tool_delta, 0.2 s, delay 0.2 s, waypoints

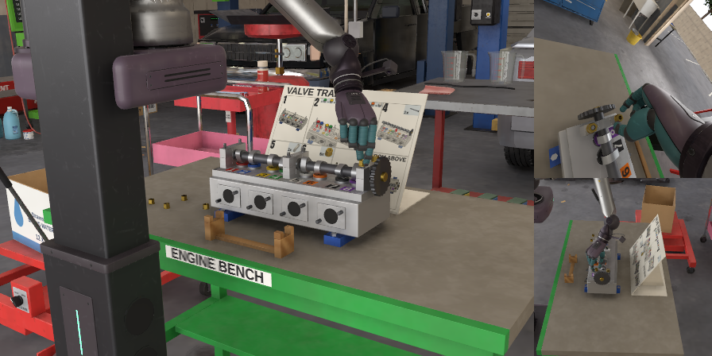R 188 319 1277, 0 100 0, 17 0 -99, 13, tips 15 28 124, 15 67 125, 7 44 69, -10 41 61, -22 39 55. Base. Camera 499, -1 27 96, 100 3 0

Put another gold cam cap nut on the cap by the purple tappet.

R499500499499499375499t500500500i500500499m500499504r500499504l501500503 B500499500
